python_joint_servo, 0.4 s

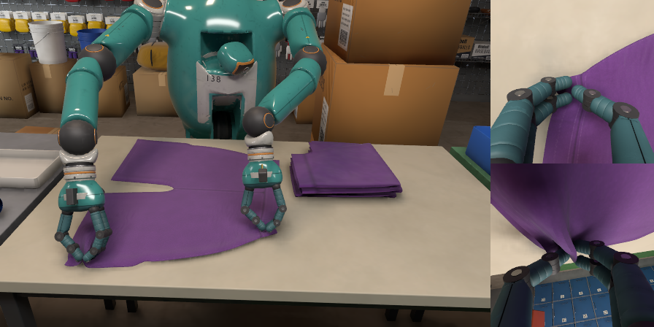R joints 74 40 -73 33 87 -43 -71, 718 -352 19, 50 2 -86, 17 98 12, 4, tips 0 -11 143, 12 9 144, -12 10 145. L joints 83 14 -79 43 -121 58 -47, 668 27 19, 47 2 -88, -18 -98 -12, 0, tips 0 8 142, 12 -8 144, -12 -7 143. Torso joints 484. Base. Camera 1349 -141 533, -88 15 -46, 16 99 3
right.servo_j([1.286, 0.705, -1.272, 0.573, 1.514, -0.756, -1.231])
right.gripper.move(0.004)
right.move_thumb(0.000, -0.011, 0.143)
right.move_index(0.012, 0.009, 0.144)
right.move_middle(-0.012, 0.010, 0.145)
left.servo_j([1.446, 0.249, -1.376, 0.747, -2.103, 1.007, -0.825])
left.gripper.move(0.000)
left.move_thumb(0.000, 0.008, 0.142)
left.move_index(0.012, -0.008, 0.144)
left.move_middle(-0.012, -0.007, 0.143)
torso.move(0.484)
base.move(0.000, 0.000, 0.000)

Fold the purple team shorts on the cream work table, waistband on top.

right.servo_j([1.287, 0.697, -1.271, 0.560, 1.515, -0.755, -1.237])
right.gripper.move(0.007)
right.move_thumb(0.000, -0.013, 0.144)
right.move_index(0.012, 0.010, 0.146)
right.move_middle(-0.012, 0.011, 0.146)
left.servo_j([1.447, 0.249, -1.375, 0.744, -2.102, 1.006, -0.827])
left.gripper.move(0.007)
left.move_thumb(0.000, 0.012, 0.145)
left.move_index(0.012, -0.010, 0.145)
left.move_middle(-0.012, -0.011, 0.146)
